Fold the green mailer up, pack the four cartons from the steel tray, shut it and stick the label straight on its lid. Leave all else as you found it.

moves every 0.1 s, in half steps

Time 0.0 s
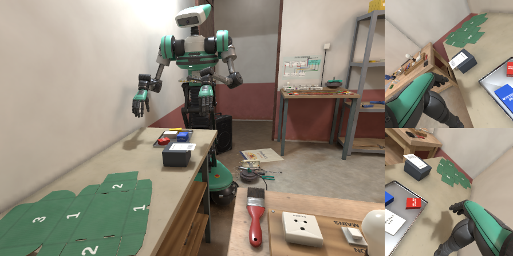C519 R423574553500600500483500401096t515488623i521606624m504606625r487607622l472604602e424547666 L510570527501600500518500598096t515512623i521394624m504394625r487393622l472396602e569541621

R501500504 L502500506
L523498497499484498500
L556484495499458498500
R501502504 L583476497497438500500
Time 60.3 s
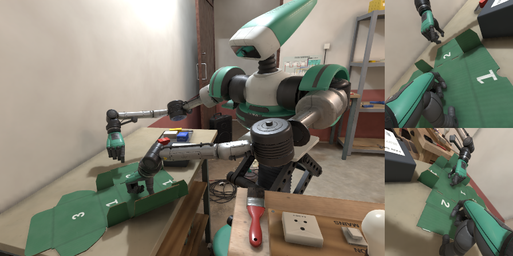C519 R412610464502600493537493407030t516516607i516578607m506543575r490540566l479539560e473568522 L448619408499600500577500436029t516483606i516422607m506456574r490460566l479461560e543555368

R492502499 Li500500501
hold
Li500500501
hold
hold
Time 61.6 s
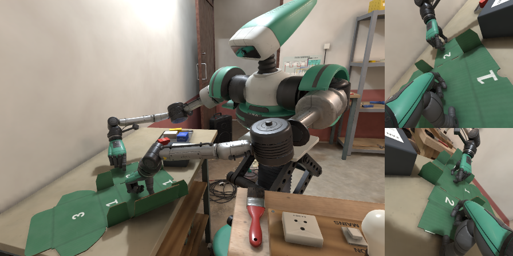C519 R413617461503600493537493408031t516515607i516578607m506543575r490540566l479539560e474570520 L448618409500600499577500436029t516484607i516423607m506456574r490460566l479461560e543555368

R503454488492500496500 Li499499501
R508446481488500494500
R514446472484500492500t501503499
R518452464481500492500t501503499 Li499498501
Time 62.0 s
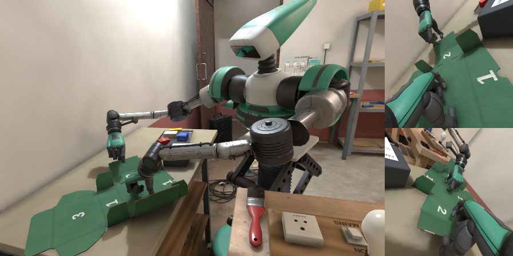C519 R415607457506599485537484409031t516514608i516578607m506543575r490540566l479539560e473568522 L448618409499600499577500436029t516484607i516423607m506456574r490460566l479461560e543555368

R523462457481500492500t501504498
R521472461484500492500
R498490497496500498500
R472510539510500503500 Lt501502500
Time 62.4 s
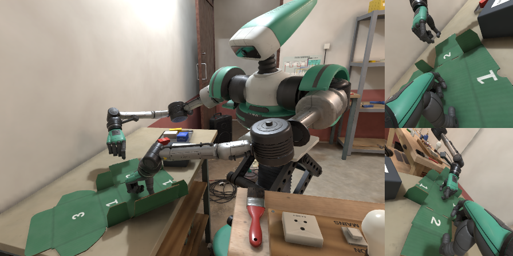C519 R417602454508597478536477410027t517518606i516578607m506543575r490540566l479539560e474569522 L448618409499600500577500436029t516484607i516423607m506456574r490460566l479461560e543555368

R458536560520500507500t500498500
R466562551522500506500
R484572522 Li499498501
R501562492501500502500
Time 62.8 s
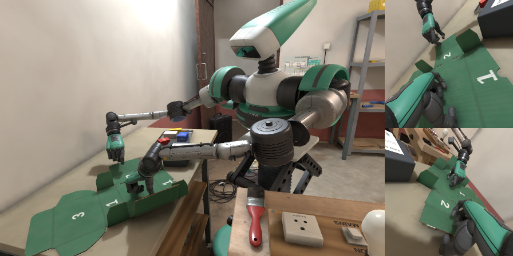C519 R412613462505599489537488408029t517517607i516578607m506543575r490540566l479539560e473568520 L448618409499600500577500436029t516484607i516423607m506456574r490460566l479461560e543555368

R515532471490500497500
R521502461482500493500
R523478457478500491500 Li499497502
R521472459477500490500t500499500
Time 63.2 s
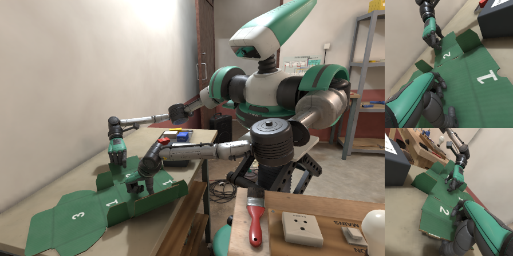C519 R417613454509597477536476410029t517517607i516578607m506543575r490540566l479539560e475572520 L448618409499600500577500436029t516484607i516423607m506456574r490460566l479461560e543555368

R519476465478500491500t499499500 Lt501502501
R514486472484500492500e504506502
R510486477492500496500e502500503
R509478478 Li499497501
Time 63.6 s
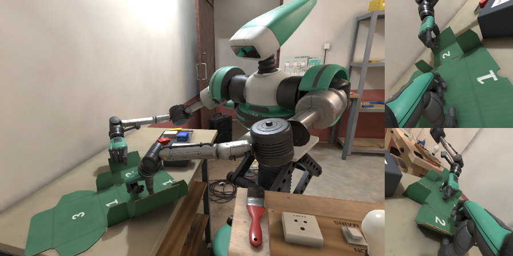C519 R420608449513594469535466413030t516515607i516578607m506543575r490540566l479539560e476573520 L448618409499600500577500436029t516484607i516423608m506456574r490460566l479461560e543555368

R512468473511500504500
R517462467522500509500t500501500 Li499496501
R523458455535500513500
R527462444542500516500
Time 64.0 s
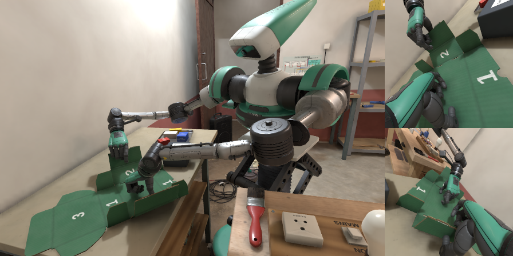C519 R424600443506599485537484408030t515515607i516578607m506543575r490540566l479539560e474571521 L448618409499600500577500436030t516484607i516422608m506456574r490460566l479461560e543555368

R533472437543500517500
R534486436542500516500
R532500440539502515500 Lt501502500
R527508447534502512500t501502499
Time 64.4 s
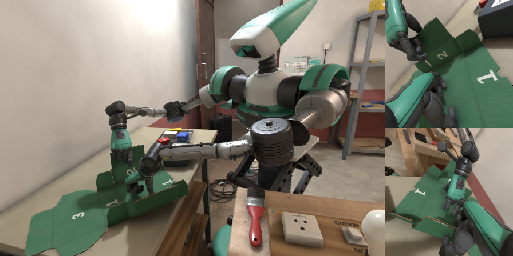C519 R431597432494599513537514408031t515515607i516578607m506543575r490540566l479539559e470567512 L448618409499600500577500436030t516484607i516422607m506456574r490460566l479461560e543555368

R516510465520502507500
R501508489506500501500
R479506526488500494500t501502499
R463504554472502486500t501502499 Li500498501
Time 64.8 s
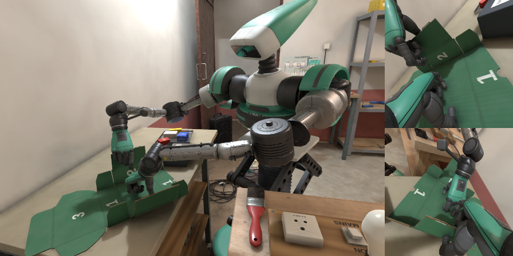C519 R432597431493598516538517409029t516516607i516578607m506543575r490540566l479539559e469567509 L448618409499600500577501436030t516484607i516421607m506456574r490460566l479461560e543555368

R453504571454502480500l500499502
R453502571443500475500
R459490562451500479500
R468470544467500487500t500499500l501500500
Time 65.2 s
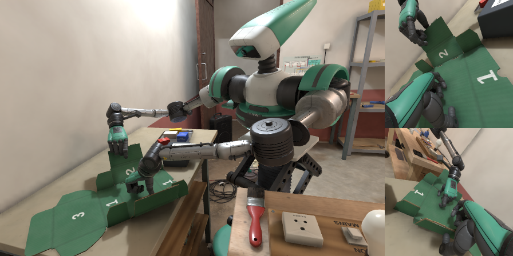C519 R424595444508598480537479409028t517518606i516578607m506543575r490540566l479538561e473569520 L448618409499600500577500436030t516484607i516422607m506456574r490460566l479461560e543555368

R481438525485500494500l500501499e493478510 Lt502503501i499499502
R489414509499500498500
R493416490510494503500t499499500
R495438474518486507500
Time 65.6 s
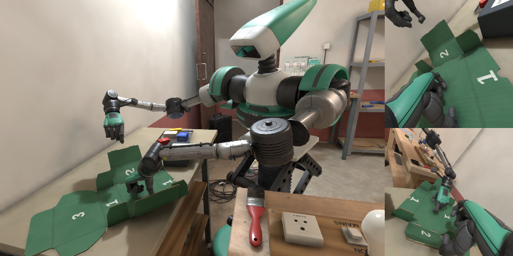C519 R422580445508598480539479411029t516517607i516578607m506543575r490540566l478539560e471564520 L448618409499600500577500436030t516485607i516422608m506456574r490460566l479461560e543555368

R495452464522480509500 Li499498501
R494456466522480509500
R496470478 Lt502501501
hold
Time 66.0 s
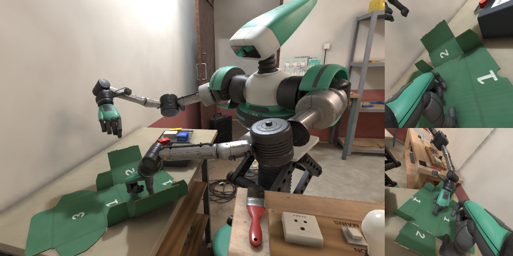C519 R422572440505600492550491414029t516517607i516578607m506543575r490540566l478539560e465557508 L448618409499600500577500436030t516484607i516422608m506456574r490460566l479461560e543555368

hold
R497504500500500500500
hold
Rt500499501i500501502 Lt502502500
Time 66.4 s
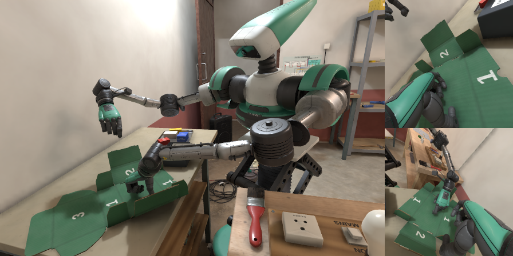C519 R422572440504600492550491414029t516516607i516578607m506543575r490540566l478539560e465557508 L448618409499600500577500436030t516484607i516422608m506456574r490460566l479461560e543555368

Rt502495508i500507510m500501511r500499505l501499501
Rt503487515i501517516m499510531r499502525l502497513 Lt501502500
Rt498478515i503522514m498538547r496527550l499509538
Rt499478508i505516506m498559537r497558548l493541547
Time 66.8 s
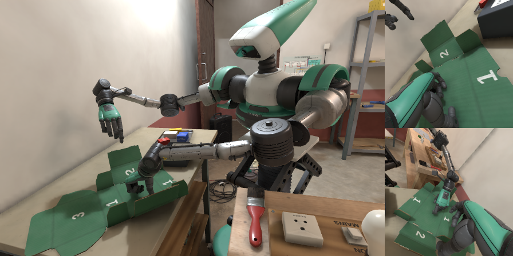C519 R422572440504600492550491414069t516499623i518600625m504565617r488551607l479540588e465557508 L448618409499600500577501436030t516484607i516422608m506456574r490460566l479461560e543555368

Ri504506501m499544519r499558528l491565528
Rt499494499i502504499m500525501r501535507
Rt499497499m500511499r501516498l499525494
Rt499498500r500509498l501509495
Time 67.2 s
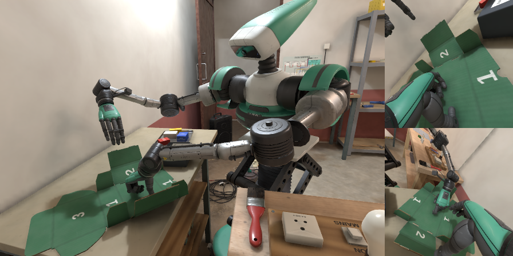C519 R422572440504600492550491414096t515489623i521605624m504602625r488600623l471600605e465557508 L448618409499600500577501436030t516484607i516422608m506456574r490460566l479461560e543555368

hold
Li500499501
hold
Rr500501500l499504498
hold
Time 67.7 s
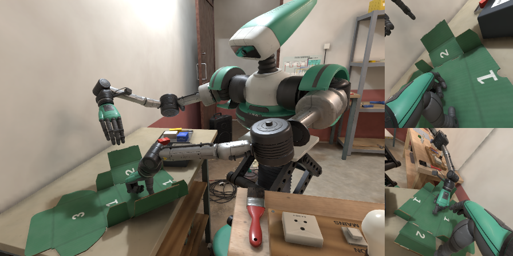C519 R422572440504600492550491414096t515488623i521606624m504606625r488607621l473602603e465557508 L448618409499600500577500436030t516484607i516422608m506456574r490460566l479461560e543555368

hold
hold
Lt501502501i499499500
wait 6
Li499500501
hold
hold
Lt501501501
Li500500501
hold
Lt500501501
hold
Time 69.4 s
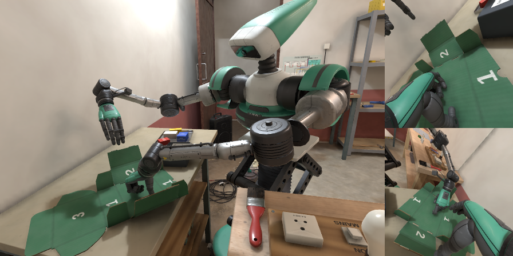C519 R422572440504600492550491414096t515488623i521606624m504606625r488607621l472604602e465557508 L448618409499600500577500436030t516484607i516422608m506456574r490460566l479461560e543555368

hold
hold
hold
Lt499501501
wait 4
Lt499501501
hold
hold
R487496483501498502500t500508501i500493501m500496500r500496500l500498501
R476492465501496504500t500514501i500487501m500490500r500490500l500494503 Lt498501501i500501500
R471496452500494507500t500516501i500485501m500487500r500488500l500492504
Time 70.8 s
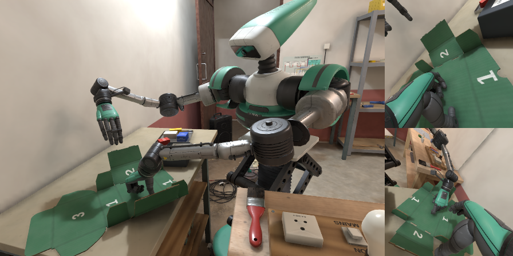C519 R420571437503600493551492414090t515495624i521598625m504602625r488602621l472602604e464555504 L448618409499600500577500436030t515484607i516422608m506456574r490460566l479461560e543555368

R472506453500496507500t500513500i500488500m500487500r500488500
R472520461500496507500t500513500i500488500m500488500r500487500l500495502
R473532468500496507500t500514500i500488500m500488500r500488500l500493503
R479544476500494507500t500514500i500488500m500488500r500488500l500489503
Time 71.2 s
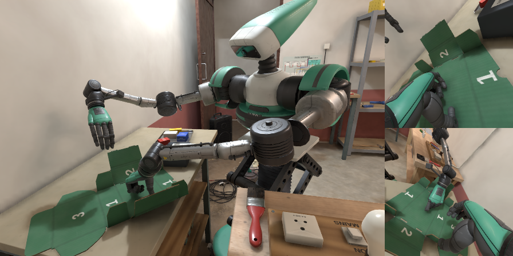C519 R415574429499600493554495416056t515512624i521582625m504585625r488586621l472594607e463553495 L448618409499600499577500436029t515484607i516422607m506456574r490460566l479461560e543555368

R484548482500494507500t500511500i500488500m500488500r500488500l500485502 L502522499502502499500
R487552490500496507500t500508500i500495500m500488500r500488500l501487500
R488554494500496507500t500501500i500495500m500495500r500495500l500490499
R488554494500496507500t500501500m500495500r500495500l500496500
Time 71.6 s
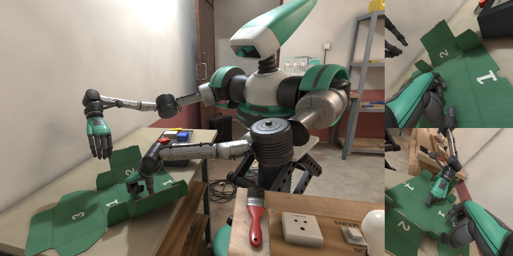C519 R413582427494600493557497418034t515523624i521572625m504572625r488573621l473578609e464555493 L448618409500600499577500436029t515484607i516422607m506456574r490460566l479461560e543555368

R490554493500494507500t500502500m500499500l500495500
R490554493500494507500t501513497i500493498m500496499 Li500500501
R490552493500496507500t500500499i500499500m501500500
R491534494t500507498i500495499m500497499
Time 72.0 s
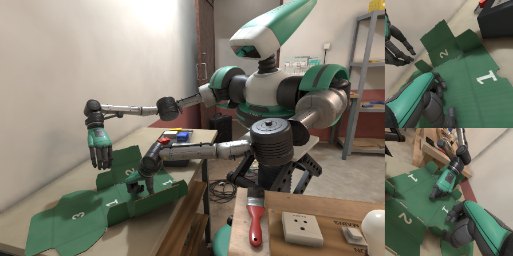C519 R411593425489599493560501420022t516530623i521566624m504569625r488570621l473572609e465558492 L448618409500600499577500436029t515484607i516423607m506456574r490460566l479461560e543555368

Rt499495502i500503501m500500501
hold
Li499499501
R497502500t500498500
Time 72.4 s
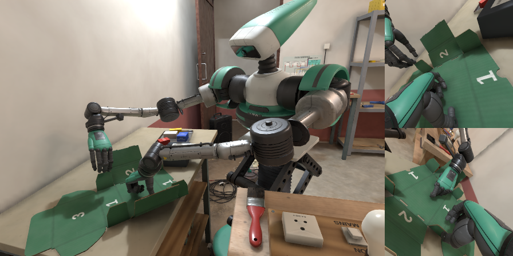C519 R411595425488599493560501420028t515525625i521568625m504569626r488570621l473572609e465559492 L448618409500600500577500436029t515484607i516423607m506456574r490460566l479461560e543555368

R496514498
R492534499
R490550500
R489556499
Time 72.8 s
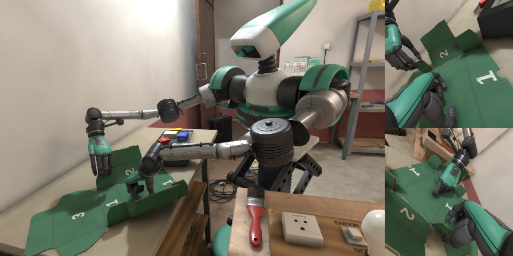C519 R410600425488599493560501420029t515525624i521569625m504569626r488570621l473572609e466560491 L448618409500600500577500436029t515484607i516423607m506456574r490460566l479461560e543555368

R490546497
R494526499
R496508501
hold
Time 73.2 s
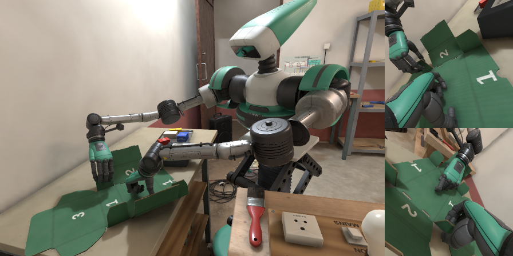C519 R409606425488599493560501420029t515525624i521569625m504569626r488570621l473572609e466561490 L448618409500600500577500436029t515484607i516423607m506456574r490460566l479461560e543555368

Rt500505500i500495500m500494500r500495500l500495500 Li499498501
hold
Rt500505500i500495500m500494500r500495500l500495500
Rt500504500i500495500m500494500r500495500l500495500
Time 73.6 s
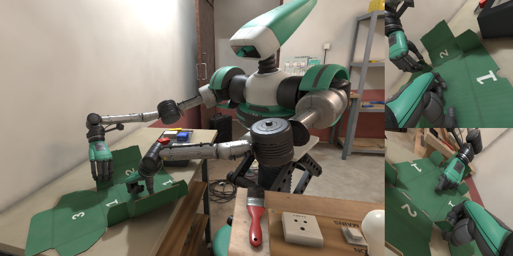C519 R409606425488599493560501420018t515530624i521563625m504562626r488564622l472566609e466561490 L448618409500600500577500436029t515484607i516422607m506456574r490460566l479461560e543555368

Rt500504500i500495500m500494500r500495500l500495500
Rt500504500i500495500m500494500r500495500l500495500
Rt500504500i500494500m500494500r500495500l500495500
Rt500504500i500495500m500494500r500495500l500495500
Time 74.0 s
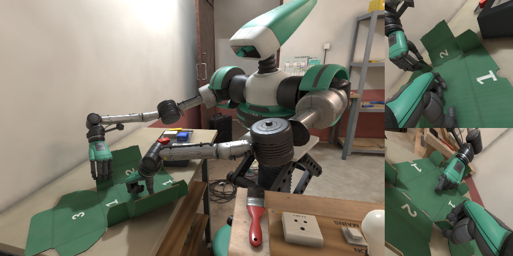C519 R409606425488599493560501420006t515535624i521557626m504555626r488558622l472560609e466561490 L448618409500600500577500436029t515484607i516422607m506456574r490460566l479461560e543555368

Rt500504500i500494500m500495499r500495500l500495500
Rt500504500i500494500r500495500l500495500
Rr500495500l500496500
Rt502516494i500492496m500495498r500493500l501493500
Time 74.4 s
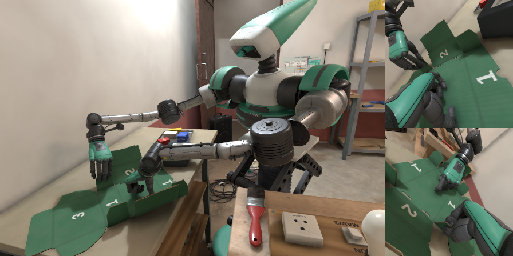C519 R409605425488599493560501420001t515536625i521552626m504552625r488552622l472554609e466561490 L448618409500600500577500436029t515484607i516422607m506456574r490460566l479461560e543555368

Rt504531485i499484492m501491496
Rt506541475i498478487m501488493
Rt506539476r501493497
Ri497476487m500487493r501492496
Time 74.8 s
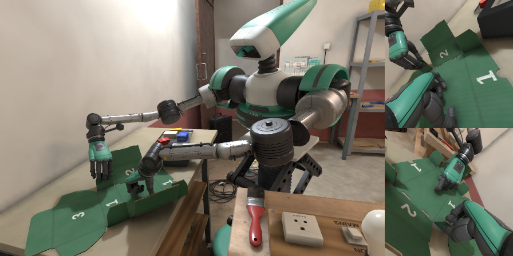C519 R409606425488599493560501420000t516540623i522552625m505551625r487549622l473549609e466561490 L448618409500600500577500436029t515484607i516422607m506456574r490460566l479461560e543555368

Rt505538477 Li499498501
R497502500498500501500r502492496 Lt498502502
R505500504491502514500e505524556
R513498507483502531500
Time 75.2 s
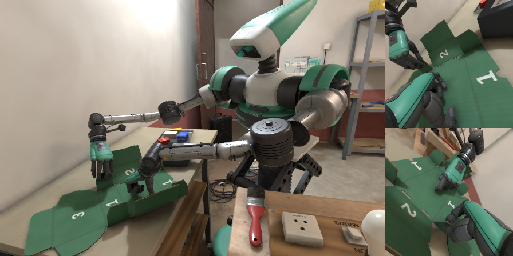C519 R410605425482598489560502420000t516539624i521552625m509551625r487548622l473549609e466563493 L448618409500600500577500436029t515484607i516422607m506456574r490460566l479461560e543555368

R523496510478500540500i498477488m497486492
R525498513474500542500
R529500515470500546500
R524500512475500537500m502488494r502492496 Li499497502
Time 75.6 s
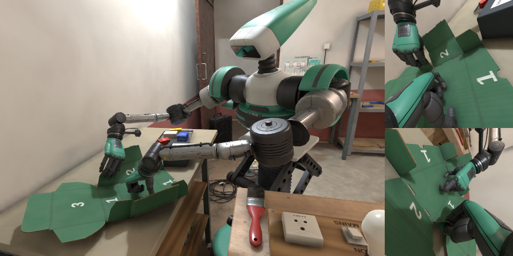C519 R414605427454584472558505419000t515540624i521552625m502550625r487549622l473549609e473571516 L448618409500600500577500436029t514484607i516422607m506456574r490460566l479461560e543555368

R515500506487500520500
hold
hold
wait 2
Rm503488493r502491495 Li499497501
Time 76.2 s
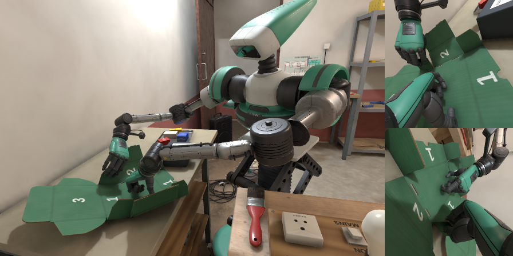C519 R415604428450581470558506419000t515540624i521552625m502550626r487549622l473549609e476572522 L448618409500600500577500436030t514484607i516422608m506456574r490460566l479461560e543555368

R503500500498500501500t505536479i498479489m503489493
R516504508495500504500t504531484i498482491m502490494r502492496
R531508517495500506500t503528486i498483492m500491495
R537514522t503526488i498485493m500492496
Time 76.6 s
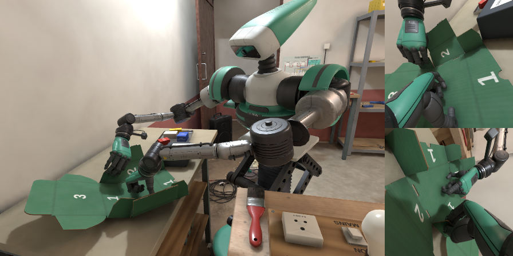C519 R417604429448579468558506419000t515539624i522552625m504550625r487548622l473549609e478572526 L448618409500600500577500436030t515484607i516422608m506456574r490460566l479461560e543555368

R536524518t502524489m501493496r502494497
R531536511502500496500t502523490i498486494m501494497
R529546508502498493500t505522491i502487495
R524558505506498491500r501496498
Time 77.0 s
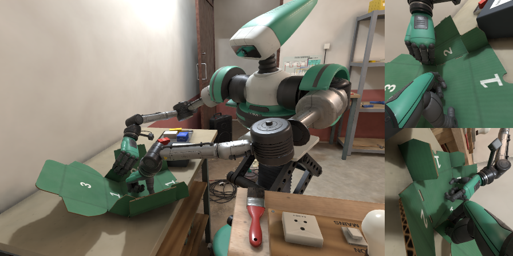C519 R423607432447578467558506419000t510539623i519552626m504550625r487548622l473549609e481571532 L448618409499600500577500436030t514484607i516421607m506456574r490460566l479461560e543555368

R515564503i501487495
R507552500505500494500t506521492r501497499
Lt500502502i500499502
Ri499491496
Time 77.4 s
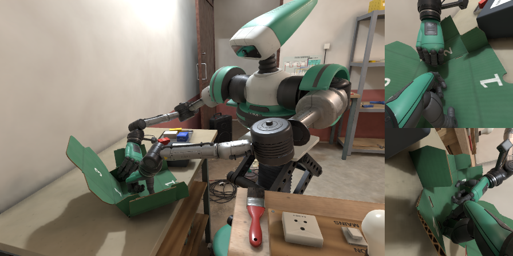C519 R426613433448580469558506419000t512538623i521550625m504549625r488546621l473549609e482573533 L448618409499600500577500436030t514484607i516421608m506456574r490460566l479461560e543555368

Li500500502
R496520495 Li500500501
hold
hold
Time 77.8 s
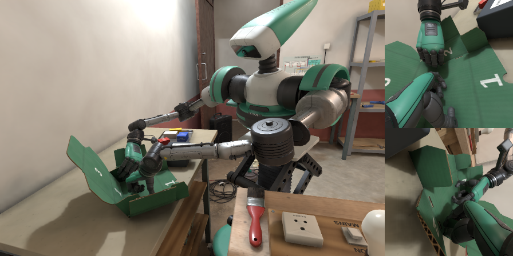C519 R426613433448580469558506419000t512539623i521550625m504549625r488546622l473549609e482573533 L448618409499600500577501436030t514484607i516421608m506456574r490460566l479461560e543555368

R492520493501496494500 L498522494500498497500
R489520489501492494500i499492497 L498522494500494497500
R483520485500488497500t505520492 L497522492502490499500
R482520483500486497500i499490496 L496522491502488499500t500501502i500501501
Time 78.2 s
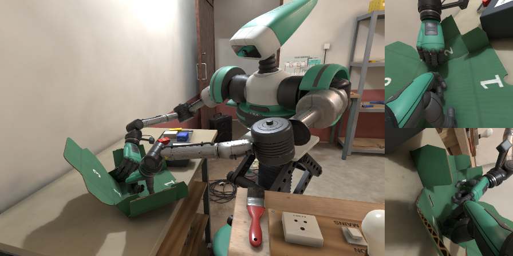C519 R425613432450580468561506421000t513539623i520551625m504549625r488546621l473549609e481573531 L448618409499600500579501439030t513484607i516421608m506456574r490460566l479461560e543555368

R481520482500486497500 L497522492500488497500
R483520481500486497500 L497522492499490498500
R485522484500490497500 L498522494502492499500
R491522489 L499522496502496499500
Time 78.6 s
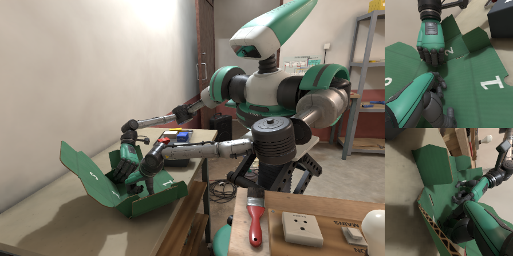C519 R423612430452580464567506426000t513539623i520550625m504549625r488546621l473549609e479575526 L447618408499600500583501445030t513484607i516422608m506456574r490460566l479461560e544554367

Lt502501502
hold
hold
R493522490502492496500t505525490i500488495m501494497r500498499 L502522499500494497500t503501502
R489520489502488496500t504524490 L503522500500490497500i499502500
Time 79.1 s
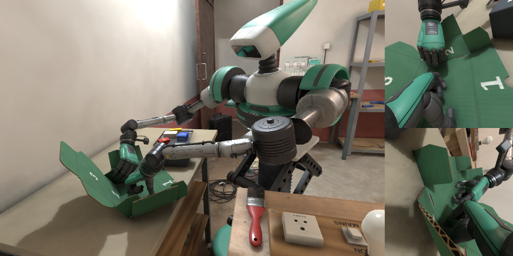C519 R422612429454580463568506427000t514539623i521550625m504549625r488546621l473549609e479575526 L447618408499600500585501447030t512484607i516422608m506456574r490460566l479461560e544553367

R488508491500488497500t501508497i500496498m500498499r500499500
R490496497t499499500i499501500m500501500r500501500l500501500
R493496498t500498500i499503501m500502500r500502500l500502500 Lt505502502
R497498500t500498500i500504501m500501499r501502499l500503500 L503522500
